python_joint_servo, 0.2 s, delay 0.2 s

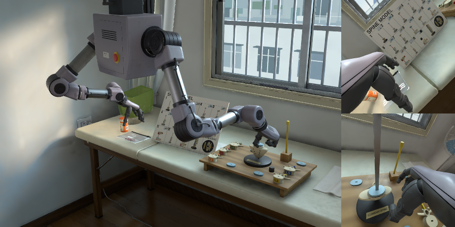R joints -10 29 105 21 -54 43, 458 -404 159, 12 30 -94, 89 -45 -3, 40, tips 15 10 117, 24 87 121, 5 45 91, -11 40 66, -27 38 60. L joints -53 13 133 0 -43 13, 200 305 145, 0 0 -100, -100 0 0, 96, tips 15 12 123, 26 -105 124, 5 -106 125, -16 -106 122, -40 -102 103. Torso joints 470. Base. Camera -921 -1519 866, 57 76 -30, 80 -61 -1
right.servo_j([-0.173, 0.512, 1.834, 0.367, -0.951, 0.758])
right.gripper.move(0.040)
right.move_thumb(0.015, 0.010, 0.117)
right.move_index(0.024, 0.087, 0.121)
right.move_middle(0.005, 0.045, 0.091)
right.move_ring(-0.011, 0.040, 0.066)
right.move_little(-0.027, 0.038, 0.060)
left.servo_j([-0.931, 0.232, 2.324, -0.004, -0.747, 0.235])
left.gripper.move(0.096)
left.move_thumb(0.015, 0.012, 0.123)
left.move_index(0.026, -0.105, 0.124)
left.move_middle(0.005, -0.106, 0.125)
left.move_ring(-0.016, -0.106, 0.122)
left.move_little(-0.040, -0.102, 0.103)
torso.move(0.470)
base.move(0.000, 0.000, 0.000)

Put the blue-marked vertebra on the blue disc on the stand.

right.gripper.move(0.096)
right.move_thumb(0.015, -0.012, 0.123)
right.move_index(0.025, 0.105, 0.124)
right.move_middle(0.005, 0.106, 0.125)
